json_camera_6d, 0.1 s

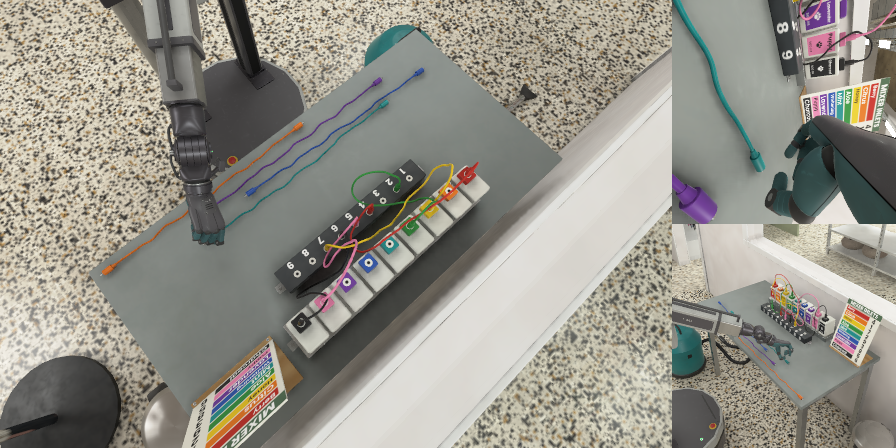R -343 35 923, -50 62 61, 66 72 -20, 7, tips 18 29 104, 18 67 105, 6 36 87, -9 31 79, -18 32 70. Base. Camera 948, 2 -27 -96
{"arm": {"position": [-0.343, 0.035, 0.923], "rotation": [0.563, -0.304, 0.769, 0.661, 0.724, -0.199], "gripper": 0.007, "thumb": [0.018, 0.029, 0.104], "index": [0.018, 0.067, 0.105], "middle": [0.006, 0.036, 0.087], "ring": [-0.009, 0.031, 0.079], "little": [-0.018, 0.032, 0.070]}, "base": [0.000, 0.000, 0.000]}

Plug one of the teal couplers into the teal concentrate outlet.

{"arm": {"position": [-0.344, 0.039, 0.936], "rotation": [0.565, -0.305, 0.767, 0.657, 0.728, -0.195], "gripper": 0.008, "thumb": [0.018, 0.028, 0.104], "index": [0.018, 0.067, 0.105], "middle": [0.006, 0.036, 0.087], "ring": [-0.009, 0.032, 0.079], "little": [-0.018, 0.032, 0.071]}, "base": [0.000, 0.000, 0.000]}
